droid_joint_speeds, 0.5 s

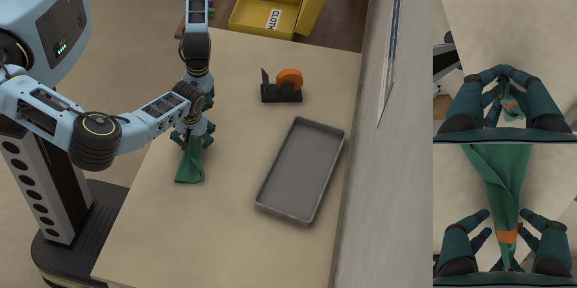R joints 81 20 -108 92 -94 57 65, 425 15 39, -4 24 -97, -99 -14 0, 48, tips 18 -33 131, 19 32 131, -19 32 131, -19 -32 131. L joints 79 39 -100 110 -105 77 73, 409 114 70, 0 0 -100, 100 0 0, 0, tips 19 2 131, 19 -7 132, -19 -8 129, -19 8 129. Torso joints 809. Base. Camera 750 -859 1145, -18 61 -77, 96 28 0

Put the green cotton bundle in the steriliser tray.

[-0.05, -0.04, -0.01, -0.07, -0.02, -0.03, -0.02, 0.56, 0.000, 0.000, 0.000, 0.000, 0.000, 0.000, 0.000, 0.000, 0.000, 0.000, 0.000, 0.000, 0.00, 0.00, 0.00, 0.00, 0.00, 0.00, 0.00, 1.00, 0.000, 0.000, 0.000, 0.000, 0.000, 0.000, 0.000, 0.000, 0.000, 0.000, 0.000, 0.000, 0.000, 0.000, 0.000, 0.000]
